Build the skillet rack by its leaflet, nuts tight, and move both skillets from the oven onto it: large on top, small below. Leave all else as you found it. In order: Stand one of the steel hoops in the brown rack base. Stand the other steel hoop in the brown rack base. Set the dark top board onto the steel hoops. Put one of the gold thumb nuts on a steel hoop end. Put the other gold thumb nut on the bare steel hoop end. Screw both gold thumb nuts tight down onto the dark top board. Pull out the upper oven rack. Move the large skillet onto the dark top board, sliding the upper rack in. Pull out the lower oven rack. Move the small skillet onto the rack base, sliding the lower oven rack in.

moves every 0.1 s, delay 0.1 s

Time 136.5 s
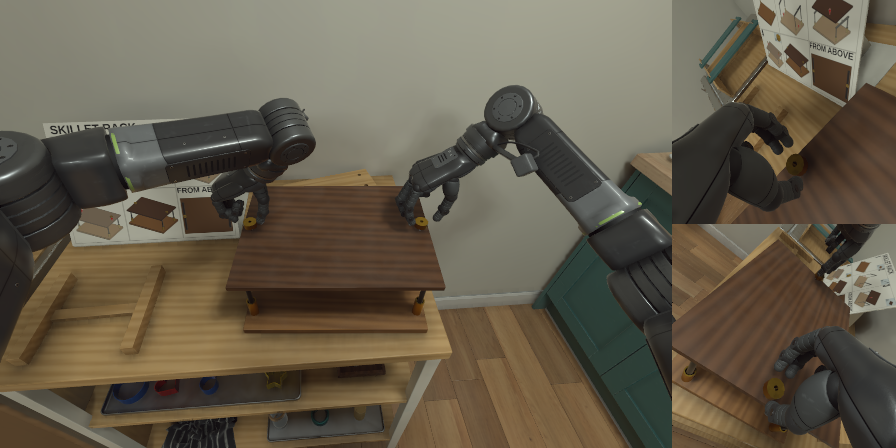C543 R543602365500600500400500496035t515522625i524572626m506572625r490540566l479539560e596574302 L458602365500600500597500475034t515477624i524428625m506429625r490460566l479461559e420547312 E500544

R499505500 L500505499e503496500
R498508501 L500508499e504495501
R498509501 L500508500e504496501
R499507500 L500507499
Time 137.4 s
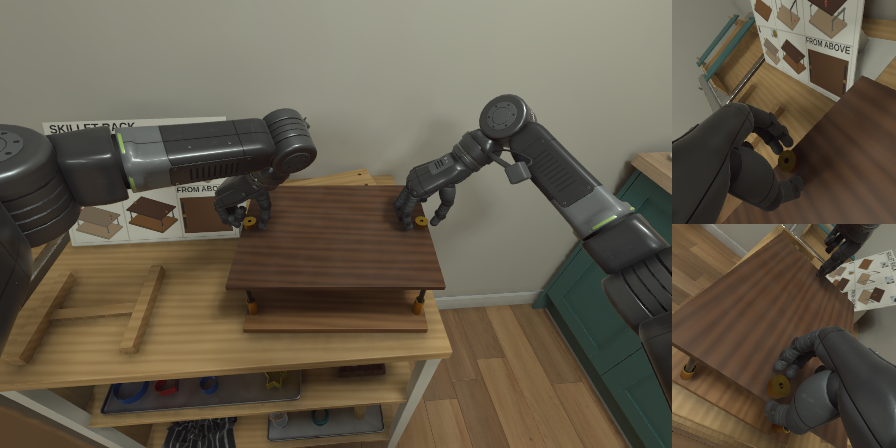C543 R542606366500600500400500496035t515522625i524572626m506572625r490540566l479539560e596576302 L459606365500600500597500475034t515477624i524428625m506429625r490460566l479461559e421545312 E500544

R499499499500503500500t500506500i500494500m500492500 L499499499501503500500t500493500i500507500m500508500e499493499
R499498499500504500500t500506500i500494500m500490500 L499499499500503500500t500497500i500501500m500501500e502490500
R499498499500506500500t500505500i500494500m500495500 L500498499500506500500t501484497i499507499m500507498r500500498l500499499e500489499
R500499499500518500500t500505500i500495500m500496500 L500499499500522500500t500498500i500502500m500503500r500500501l500499500
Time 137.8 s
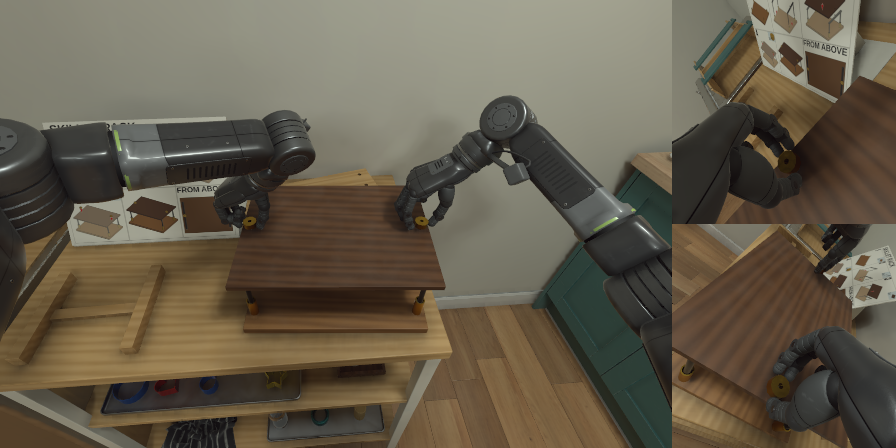C543 R542606366500600500400500502022t515527625i524565626m506564625r490540566l479539560e597576301 L459606365500600500595500470024t515472624i523432625m506433625r490460566l479461559e420542312 E500544

R500499499500531500500t501509498i499495499m500497499r500500499l500500499 L499499499500539500500t500498501i500503501r500500501
R499499498500540500500t502520493i498490496m500491496r500500497l501500498 L498499498500550500500t500493498i500503499m500503499r500500501
R498499498500541500500t504526490i498487495m500489495l501500497 L499499498500554500500t502477492i499509497m500509496r500500497l501500498
R497499498500540500500t504518494i498490497m500493497r500500497 L499499498500555499500t502475490i499510496m499510495
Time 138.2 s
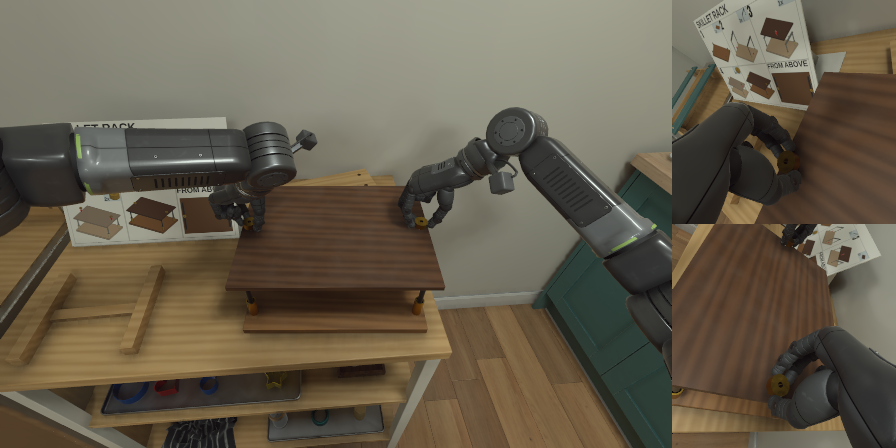C543 R542606366500600499413500549017t513531624i524564625m506562624r490540564l479539558e604580294 L459606365499600500559500419019t516468624i523435625m506435625r490460566l479460559e406540305 E500544

R498498499500539500500t505519494i498487497m500491497r500500497l501500497 L499498499500554499500t502476491i499512497m499512496r500500497l501500497
R498498499500538500500i498487496r500500497 L499498499500550500500t502476490i498512496m499513495r500500497l501500498e466502476
R499498499500539500500t505518494i498488496m500492497r500500497l501501498 L500498500501547500500t502473489i498514496m500514495r500500497l500500498
R499499499500540500500t505516496i498490497m499494498r500500497l500500498 L500498499500543499500t502470487i498515495m500514494l500500498
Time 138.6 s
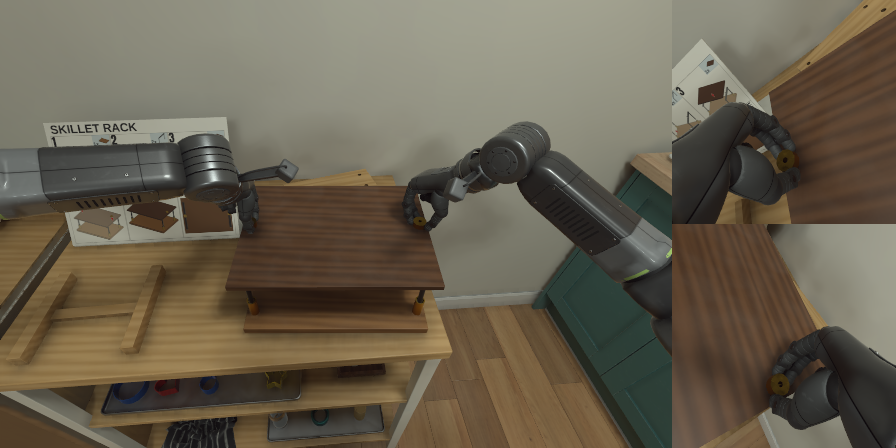C543 R542606366500600500451500587017t513531624i525563626m506561625r490540561l479539555e607581292 L459606365499600500491500400017t516468624i523436625m505436625r490460562l479460556e392542296 E500544

R499499499500541500500t505513496i498492497m499495498l500500498 L500498499500540499500r500500497l500500498
R498498499500544499500t505512497i498493498m500496499r500501497l500500498 L500498499500539500500t502473488i498513495m500513494l500499498
R498499500500546499500t504511497i499494498m500498499l500501498 L500498500501538500500t502475490i498512496m500512495r500499497l500499498e496505497
R498498500500547499500t504511497 L500498500501536499500t501478491i498510497m501511495l500499498
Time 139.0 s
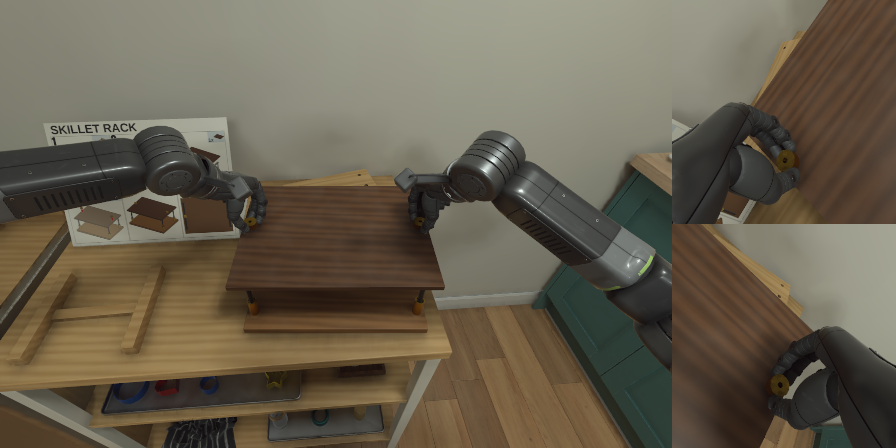C543 R542607366500600500509500600018t514529624i524563625m506561625r491540558l479540552e600583296 L458607365499600500440499420017t516468624i524436625m505436625r490460559l479460553e388544293 E500544

R499498500500548500500r499501499l500501499 L501498499500536499500t501479492m501510496r500499498l500499498
R499499500500544500500t505511497l500501499 L501498499500533500500t501479492i498509497r500499498
R498498500500537500500t505513497m500497499r499501499e471493520 L501498499500529500500t501480493i498508498m500509497
R498498500499533499500t506515496i499493498r500502499l500501499e485466523 L502498499500526500500t501481493r499499499e510510510
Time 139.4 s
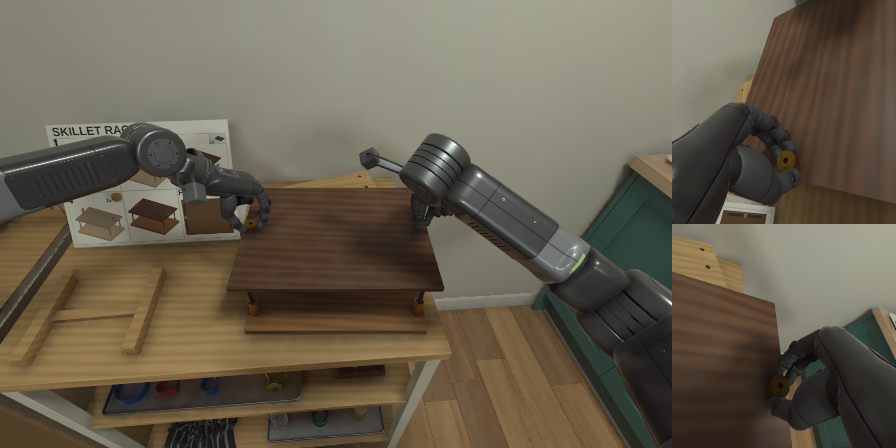C543 R542607366499600500560500580018t513529624i524563625m506561625r490541557l478541551e588585303 L458607365500600500413500450017t516468624i524436625m506436625r490459557l478459551e390551295 E500544

R498499500499536499500t506517495m500496498e490438527 L502498499500529500500i499507498r499498499
R499498501499543500500t507516496i498492498m500495498e482428526 L502498499500536501500t501482494
R501498501500539500500t507515496m500494498e477443519 L501498499500534500500m500508496
R501497501500524500500 L501498498500521500500
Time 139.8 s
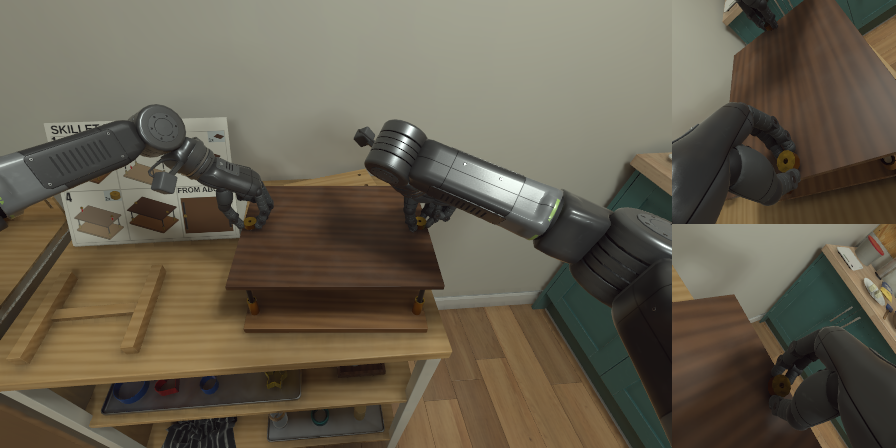C543 R542606366500600500594500534018t513530624i524563626m506562625r490543556l478542551e582560312 L458606365500600500400500496018t516469624i524436625m506436625r490457556l478458551e397553301 E500544

hold
Lt501480493m499509496
Lt501478492i498508498m499510496
R500498501t506512497i499494498m500496498 Lt501481493i499507498m499509496
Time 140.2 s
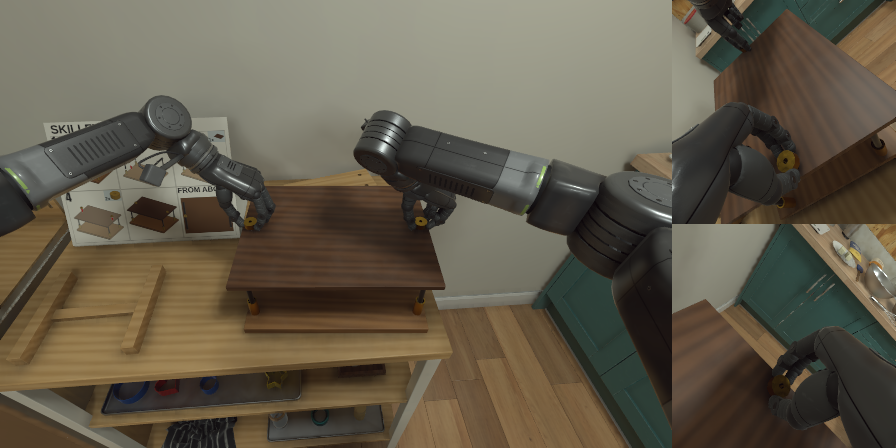C543 R542606366500600500596500526018t513529624i523563626m506562625r490543556l478542551e581558313 L458606365500600500400500503018t515469624i524436625m506436625r490457556l478458551e398554301 E500544

R500498501500499500500t502505499i500497499m500498499e500494500 L501498498500499500500t501492498i500503499m500504499
R500498501500496500500t500499500i500501500m500501500e500490501 L501499499500497500500t500501500i501500500m501500500
R500498501500483500500m500501500e512479497 L501499499500486501500t500501500i500499500m501499500
R500498501500466500500t501498500i500502500m500502500e526475491 L501499498500473501500t500501500i500498500m501498500
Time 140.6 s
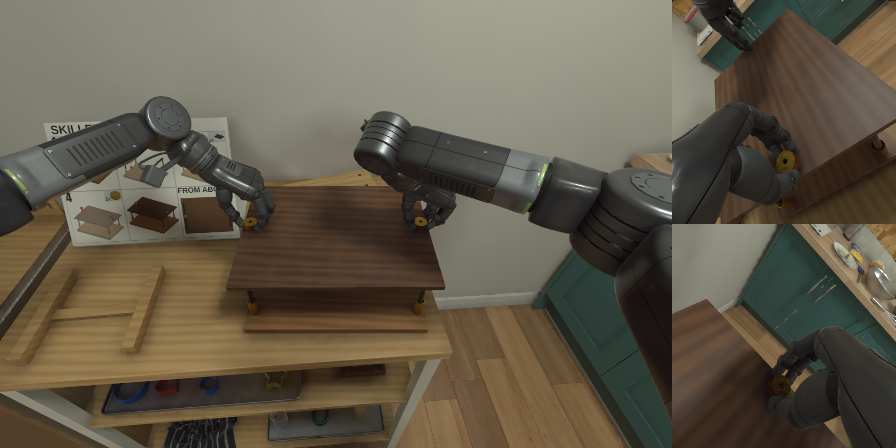C543 R542606366500600500595500531021t512528624i524564626m505563625r490543556l478542551e583554312 L459606365501600500400501499020t515471624i524436625m506435625r490457556l478458551e397553300 E500544

R501498499499454500500t500498500i500502500m500502500 L501499498500465500500t501501500i500497500m500497500
R501498498499449500500t500496500i500505500m500504500 L501498498500463500500t501503500i500496500m500496500
R502500498500449500500t501497500m501505500r500498503l500499501 L501499498500464500500
R502499498500451501500r500498506l500498505 L501498499500465500500t500503500i500499500m500499500r500501502l500500502e492480491
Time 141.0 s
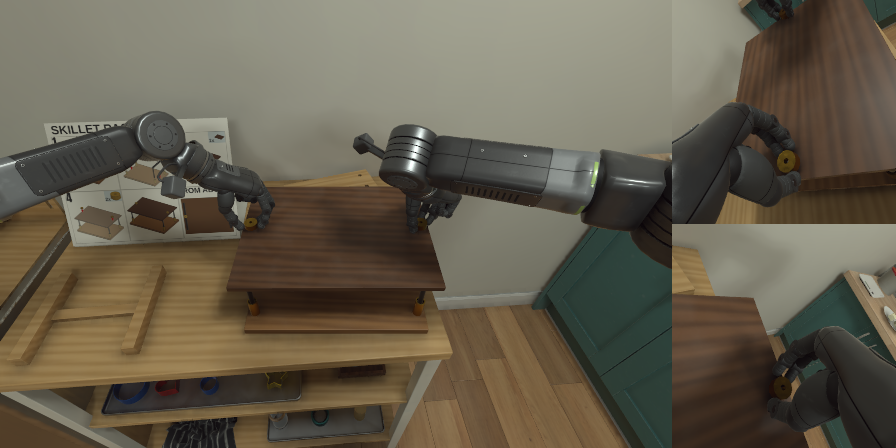C543 R542606366500600500551500586029t513524624i523568626m505568625r490542556l478541551e598550305 L459606365500600500414500448027t515473624i524432625m507431625r490457556l478458551e389549294 E500544

R502499498500453501500t502500500m501502500r500499505l500499504 L501499499500465500500r500502504
R501498499500455500500r500499503l501499506 L501499499500466500500t500502500i499500500r500501503l501502505
R501498500500458500500r500500502e522499482 L501498499500465500500r500501506l500501503
R501499500500461501500r500500502l501499504 L501499499500464500500l501503504
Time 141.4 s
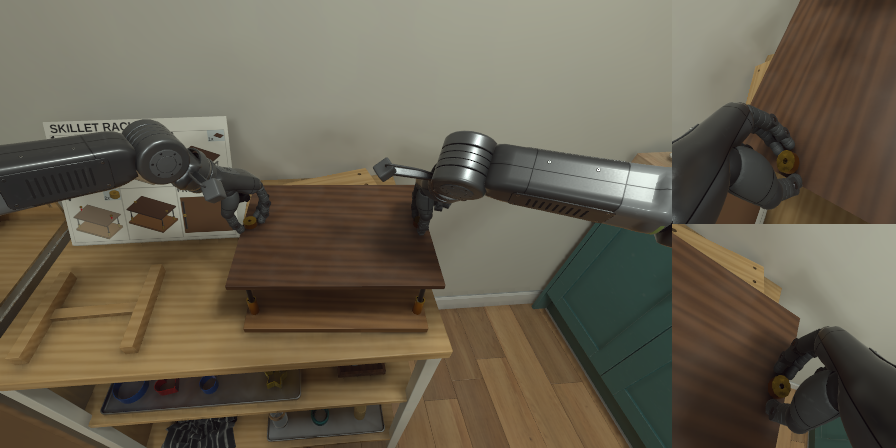C543 R542606366501600499490501599031t515524624i523569626m506570625r490541562l479539557e610550297 L458606365499600499448499415029t515475624i524432625m507431625r490459560l478460555e389540293 E500544

R501499500500464501500r500500502l500500502 L501499499501462500500i500499500l501501503
R501500499500466501500r500500502l500500502 L500501499500460500500r500500502l501501503
R501498499501467501500r500500502 L500499500500458500500r500500502
R501499499501467500500r500500502 L500498500500457500500r500500502
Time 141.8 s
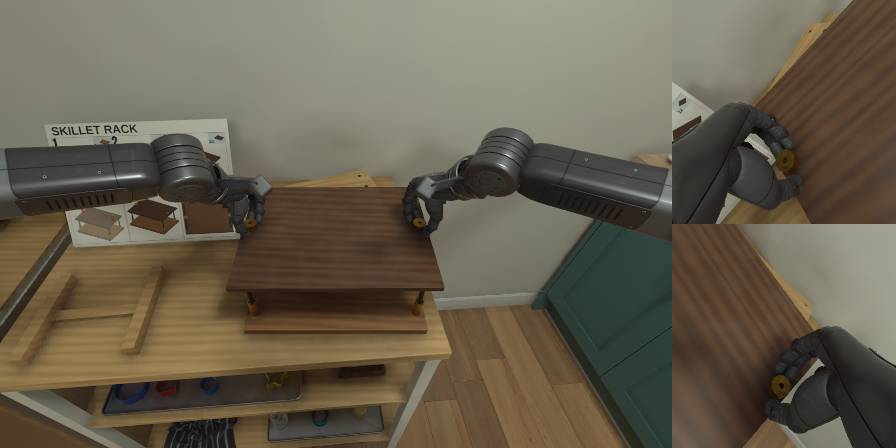C543 R542607366500600499449500586030t515524624i523569626m506570625r490541564l479539559e614552293 L459607365500600499493499400030t515476624i523431625m507431625r490459564l479461558e394540297 E500544

R501499499500467500500 L501498500501455500500l500500501e530499521
R500499499500466500500 L500499500501453500500
R500499499500465500500 L500499499500452500500r500501501e538501522
R499498499501463500500 L500498499499451500500
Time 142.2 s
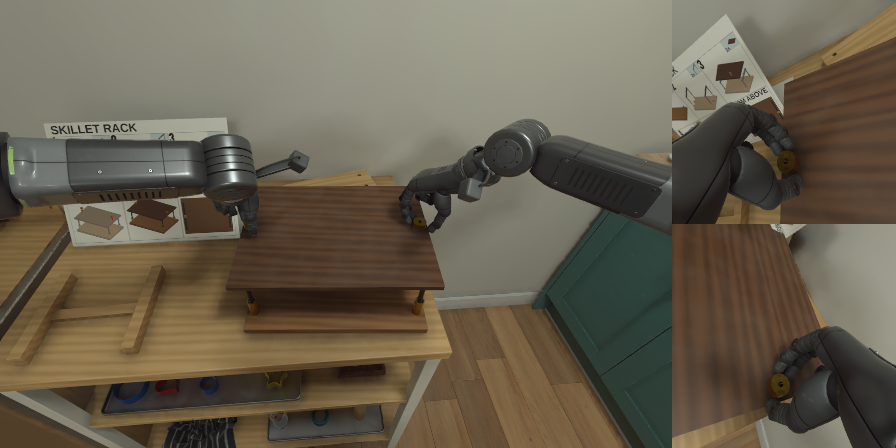C543 R542606366500600500416500554030t515524624i523569626m506570625r490541566l479539560e611555295 L458606365500600501553501415030t515476624i523431625m507431625r490459566l478461559e406539306 E500544

R499499499500460500500e478507518 L500499499499449500500e543506521
R499499499500459500500 L500500499500450500500
R499498499500470500500 L500499499500465500500
R499499498501486500500
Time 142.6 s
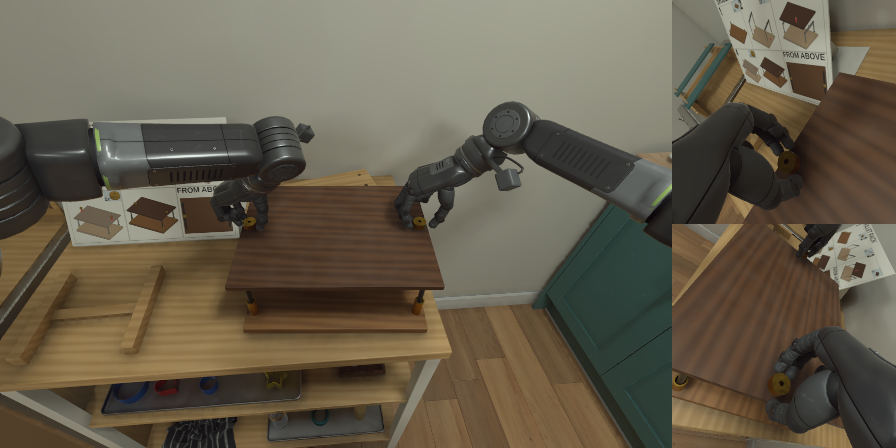C543 R542606366499600499400499499030t515524624i523569626m506570625r490541566l479539560e602558302 L459606365500600500596500472030t515476624i523431625m507431625r490460566l478461560e421542312 E500544

L499499498500497500500
hold
R500499499500500500500 L500499498
hold
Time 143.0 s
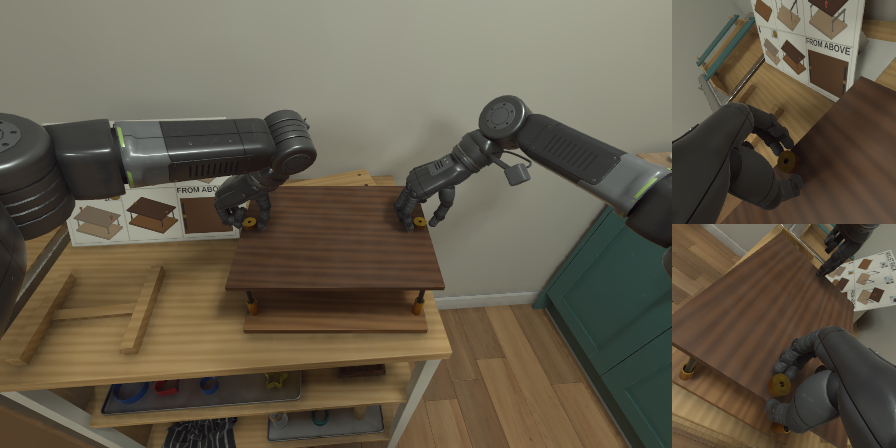C543 R542606366500600500400500496030t515524624i523569626m506570625r490541566l479539560e602558302 L459606365500600500597500475030t515476624i523431625m507431625r490460566l478461560e421542312 E500544

R499499500
hold
Rt500502500i500497500m500499500 Lt500499500i500501500m500501500
R499499498500501500500t500505500i500494500m500495500 L499499498500501500500t500496500i500504500m500504500
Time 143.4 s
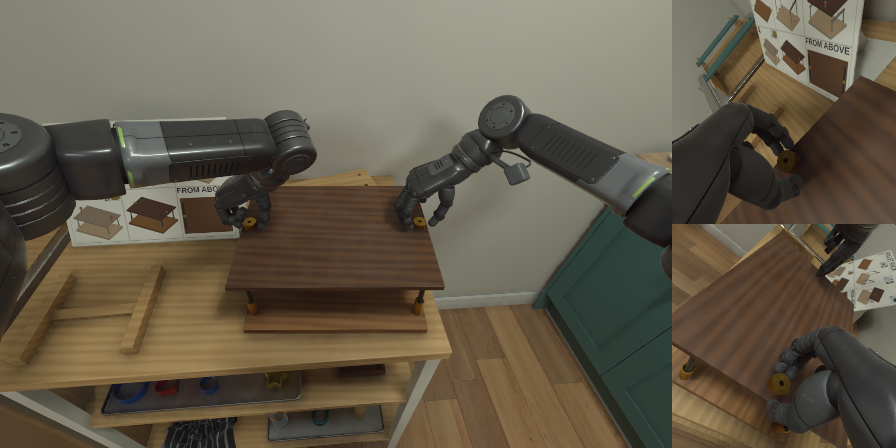C543 R542606366499600500400499496030t515524624i523569626m506570625r490541566l479539560e602558302 L459606365500600500597500475030t515476624i523431625m507431625r490460566l478461560e421542312 E500544

R499499498500503500500t500505500 L499499499500502500500
R498499498500504499500t500505500i500495500m500495500 L499499500500504500500t500496500i500504500m500504500
R499499498500505499500t500502499i500497499m500499499 L500499500500505500500t500497500i500504500m500504500
R499499499500513500500t501512497i499493498m500495498r500500498l500500498 L500499499500516500500t500497500i500504500m499500500e491492496
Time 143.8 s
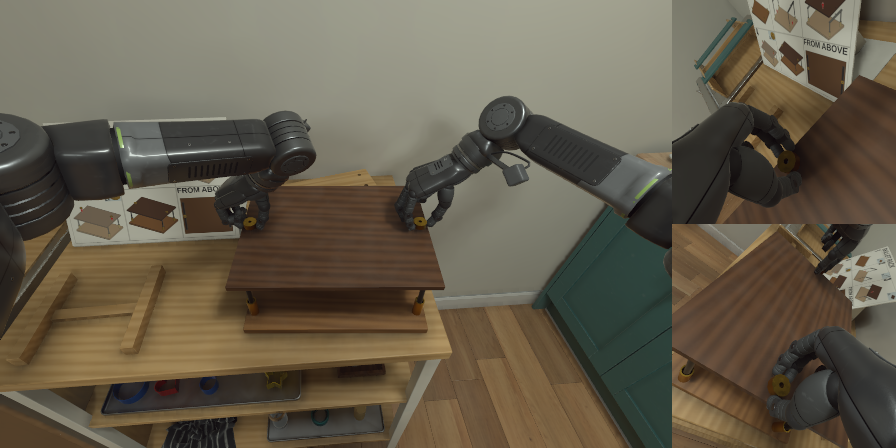C543 R542606366500600500400500500022t515528625i524564626m506565625r490541566l479539560e603558302 L459606365500600500596500471022t515472624i524434625m507435625r490460566l478461560e421542312 E500544

R500499499500524500500t503521492i498489496m499492496r500500497l501500497 L499499499500531500500t500496499i500501499m500502499
R500498498500532500500t503523492m499491496e521491484 L499498498500544500500t502481494i499508497m499509496r500499498l501499498
R499498498501536500500t504523492i498488496m499491496r500500497l501501497 L499499498500549500500t503469487i498514495m499516493r500500497
R498498499501536500500i498487496m500490497r500500497 L499498498500550500500t503468486i498515495m499517493l501500497
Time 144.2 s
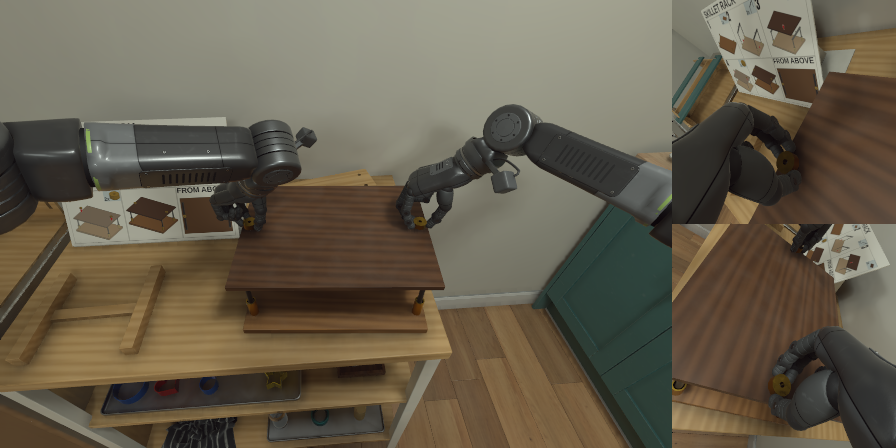C543 R542606365500600500409500540018t514531623i524564625m505563624r490541563l479539557e610555296 L459606365499600500566500425017t516469624i524437625m505436625r490460565l479461558e409539307 E500544

R498498499500535500500l500500498 L498498498500549499500i498516495m500517493r500500497l501500497e462500478
R499498499500535501500t504521493m500491497r500500497l500500498 L499498499500547499500t501471488r500500497
R499498499500535501500 L499498499500545499500t500473489i497514495m501515493r500500497l500500498
R499498499500535500500t504520494i498489497m500492497r500501497l500501498 L499498499500542500500t500476491i497512496m500513495r500500497l500500498e475503481
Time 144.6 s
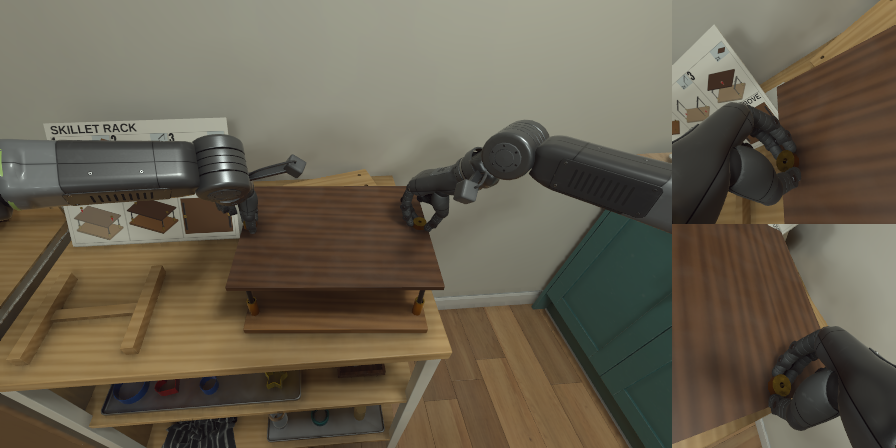C543 R542607366500600500438500578018t514530624i524563625m506563625r490541559l479540554e614551293 L459606365500600499506500400016t516468624i525438625m506437625r490460561l479461555e395540298 E500544

R499498499500535500500 L499498499501539500500t500481493i498509497m500510496l500500498
R499499499500537500500l500501498 L499498499500536499500t500482494i498508497m500509496r500499497l500499498
R499499499500540500500t504518494i499490497m500493497r499501498l500501498 L500498499500535499500t499484495i498507498m500508497l500499498e491502492
R499499500500542500500t504516495i499491497m500494497e479496518 L500498499500534500500t499486496i498507498r500499498
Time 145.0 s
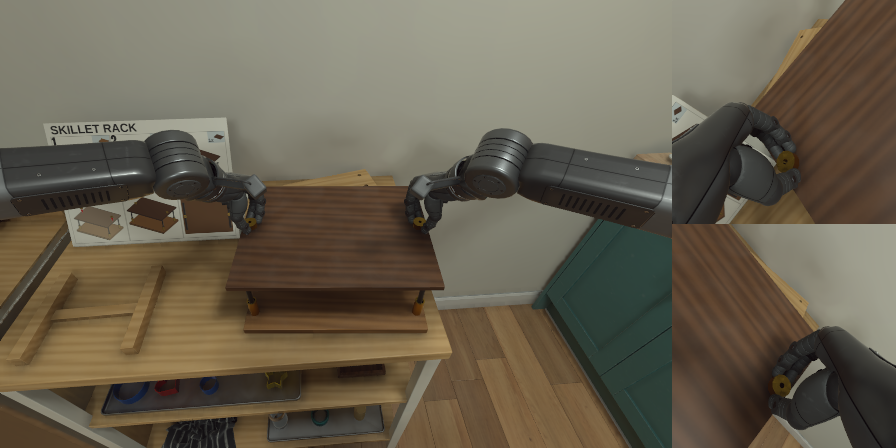C543 R542606366500600500484500599018t514530624i524563626m506563625r490542557l478541552e611549296 L459606365500600500455500411018t516469624i523437625m506436625r490459558l479460553e389541293 E500544

R499499500500544500500t504514496i499492498m500495498 L500498499501533500500r500499498l500499499
R499498500499545500500t505513496i498493498r500501499 L500499500500532500500t500484495m500509496l500499499
R499499500499546500500e464500524 L499499500500533500500r500499499
R500499500499548499500 L500498499500536500500
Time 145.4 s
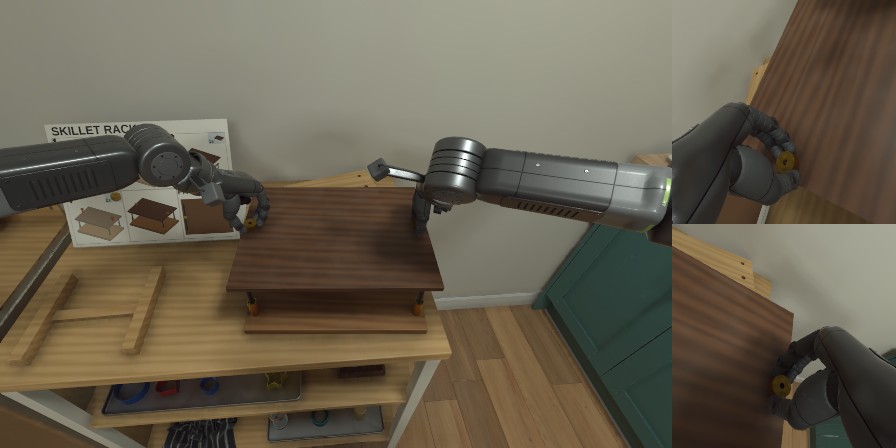C543 R541607366499600500538500593018t514530624i524563626m506563625r490542556l478542551e600549305 L459607365500600500424499435018t515470624i523437625m506436625r490459557l478459551e389546294 E500544

R500499499499550499500 L500498499500538500500
R500499499499550500500t504516495e457502520 L500499500500540500500t500483494r499499499
R500499499499549500500i499492497e456487515 L500498499500541500500m500509496e526512521
R500498499500535500500t504517495m500494497 L501498499500530500500t499482494i499508498
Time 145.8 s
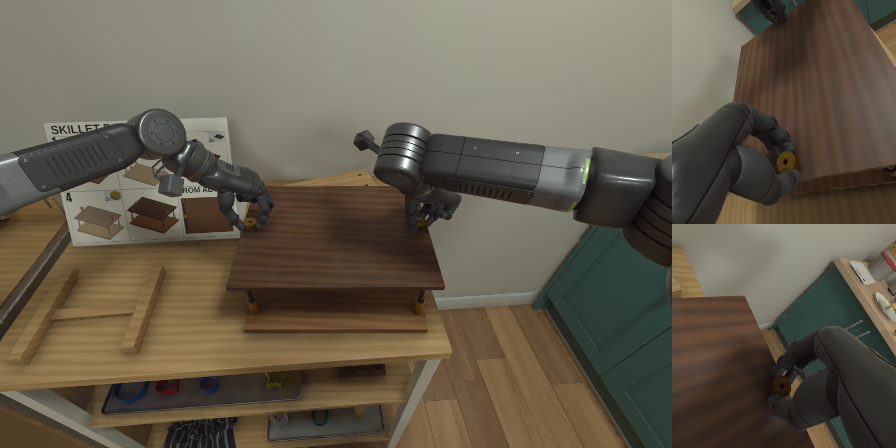C543 R542606366499600500591500540018t514530624i524563626m506563625r490543556l478542551e584547312 L458606365500600500400500490018t516469624i523437625m506436625r490458556l478459551e396552300 E500544

R500498499500517499500m500493497e482491505 L501498499500514500500t499481493i499509497m500510496r500499500
Rt504518494i498491497m500492496 Lt499480493
Rt505520494i498490497m500491497
R500499499499500501500t505520493m500491496
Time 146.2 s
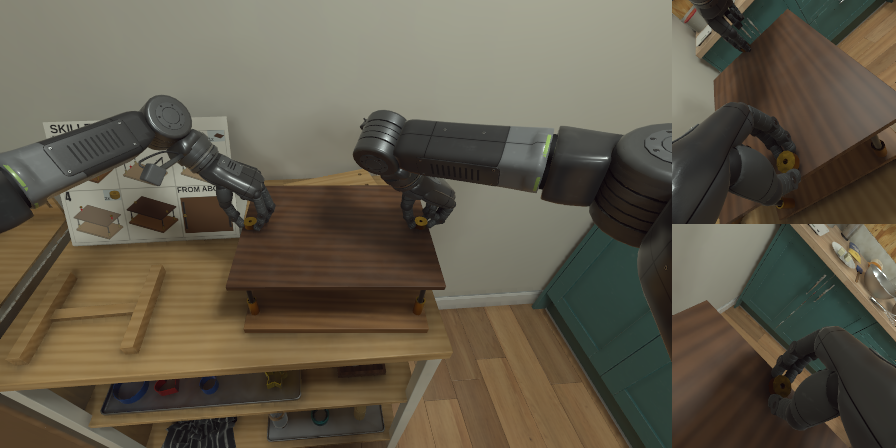C543 R542606366501600501596499526018t515530624i524562625m506564624r490543556l478542551e580545313 L458606365500600500400500502017t515469624i524437625m506436625r490457556l478459551e398552301 E500544

hold
Rt504517495i498491497m500492497 Lt500483495i499507498m500509497
R500499499500499500500t501507498i499496499m500497499 Lt500493498i499503499m500504499
R500499499500496500500t500499500i500501500m500501500e501494499 L501498499501497500500t500501500i500499500m500499500
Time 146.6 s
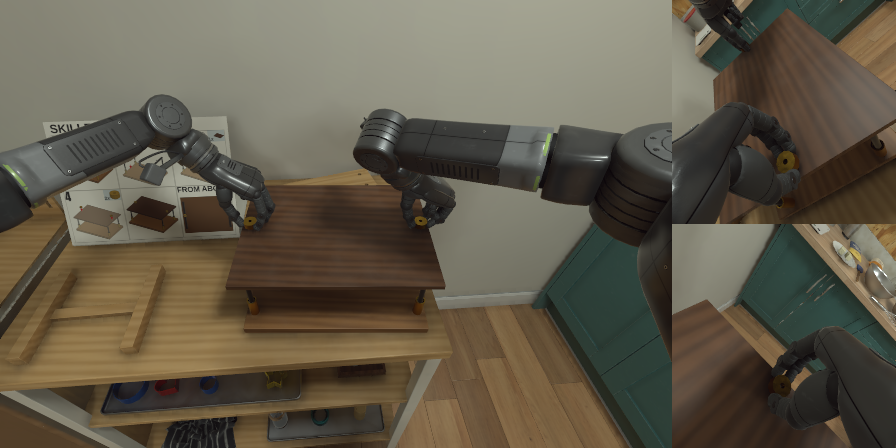C543 R541606366500600500596500526018t515531624i524563625m506564625r490543556l478542551e580545313 L458606365500600500400500502018t515469624i524437625m506436625r490457556l478459551e398552301 E500544

R500499499500481500500t500499500m500501500e511485495 L501499499500485500500t500501500
R501499499500462500500t500498500i500502500m500502500 L500499499500471500500t500501500i500498500m500498500
R501499498500449501500t500498500i500502500m500502500 L500499498500462501500t500501500i500497500m500497500
R502499498500444500500t500496500i500504500m500503500e528498488 L501499498500459500500t500503500i500496500m500496500e482483484
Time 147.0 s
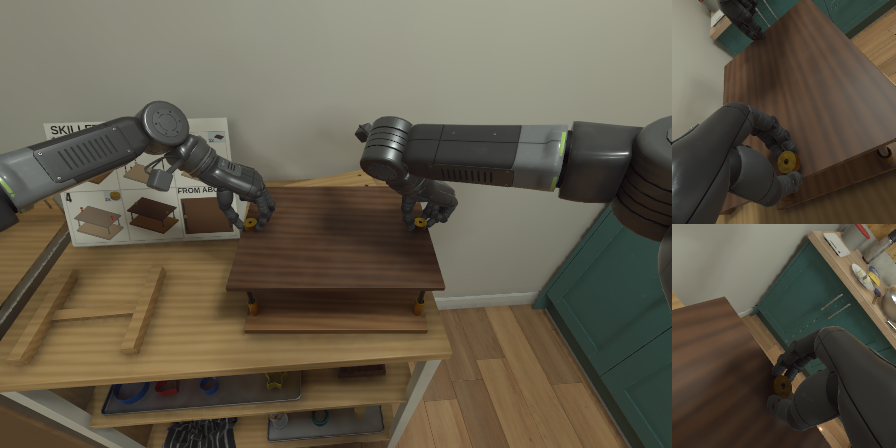C543 R541607366500600500581500559022t515528624i524565626m506566625r490543556l478542551e589541309 L459607365500600500403500475022t515472624i524435625m506434625r490457556l478459551e392550296 E500544

R502499498500446500500m500503500 L502498498501461500500
R502499498500447501500i500503500m500501500r500499502l500499501 L501499499500463500500r500501502l500501501
R502498498500452501500r500499504l500498504 L501498499500464499500r500503504l501503503
R502499499500455501500r500498507l500499503 L501500499500463499500t500501500i500499500r500503505l501502505
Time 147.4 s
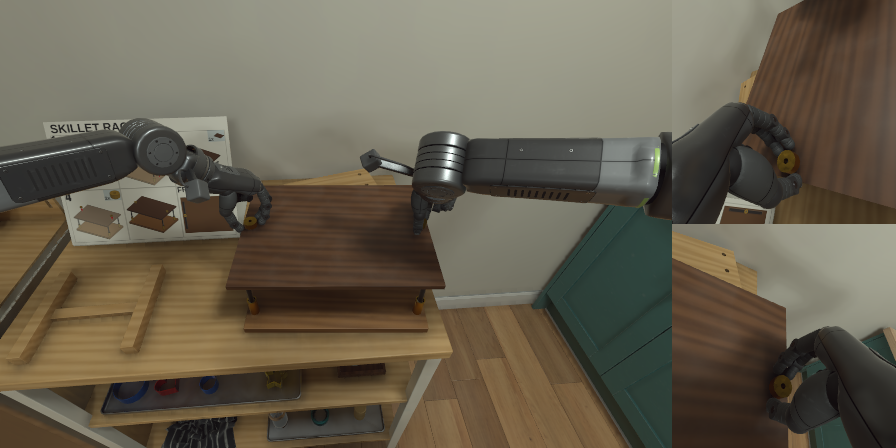C543 R541606366500600500511500599029t515525624i524569626m506569625r490542557l478541552e605540300 L458606365500600500434500425028t515475624i524432625m506431625r490458558l478460552e389541293 E500544

R501500499500458501500l501499505 L501499499500462500500r500501506l501501503e505494504
R501499499500459501500m500501500 L501499499500460500500t500501500r500500504l500500502
R501499500501461500500r500500502l500500503 L501498500500456500500r500500504l500500502
R501499500501463500500r500500502l500500502 L500499500500453500500r500500502
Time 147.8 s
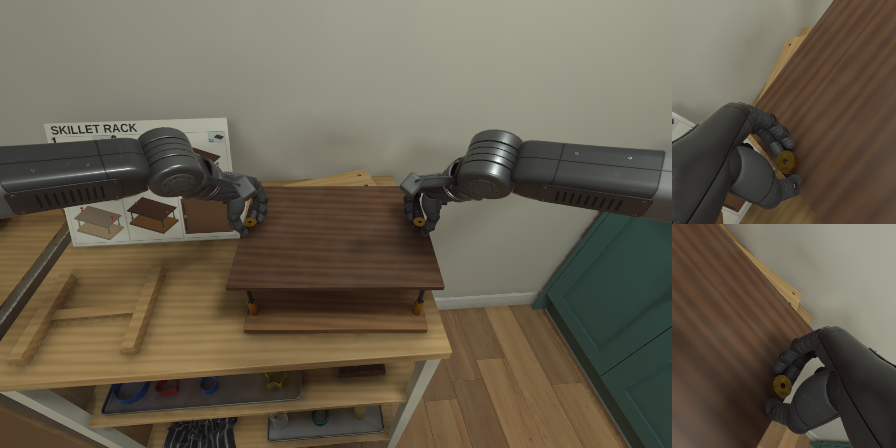C543 R541607366500600499461501592029t515525624i524569626m506569625r490540563l479540557e612543294 L459607365500600500476500403029t515475624i524431625m506431625r490460563l478461556e392540295 E500544

R501499500500464501500r500500502l500500502 L501498500501451500500r500500502
R501499499500463501500r500500502 L500499500501450500500l501500502e537497525
R501499499500462500500r500500502 L500499500500448500500r500500501
R500499499500460500500 L500499500499446500500e547496525
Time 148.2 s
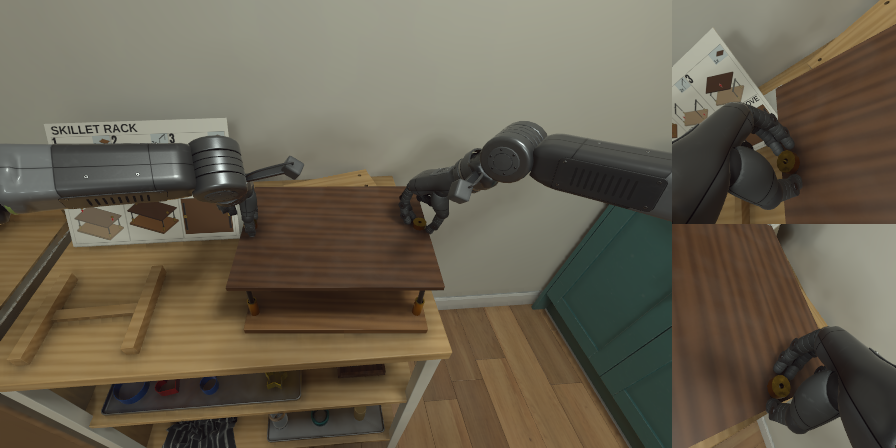C543 R542606366500600499417500555030t515525624i524569626m506570625r490540565l478540559e612548295 L459606365500600501551500414030t515475624i524431625m506431625r490460566l479461558e404539304 E500544

R499499499500457500500l501499501 L500499499499444500500l500500501
R499499499501454500500 L500499499500443501500e548505520
R499499498501464500500 L500500498499457501500
R498498498500481501500 L500499498499479500500
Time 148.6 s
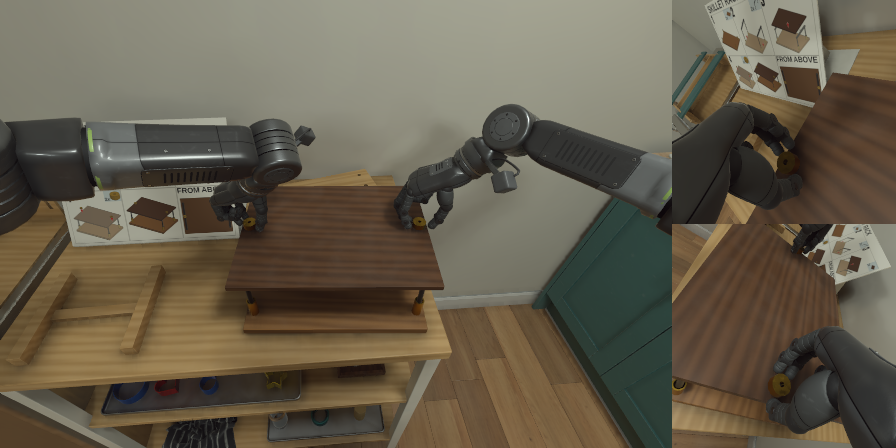C543 R542606366500600500400500501030t515525624i524569626m506570625r490540566l479539560e603554301 L459606365500600500595500470030t515475624i524431625m506431625r490460566l479461559e421540311 E500544

R499498498500495500500 L498499498500494500500
hold
hold
R500499499500501500500t500502500i500495499m500497500 L500499499500502500500t500497500i500503500m500503500
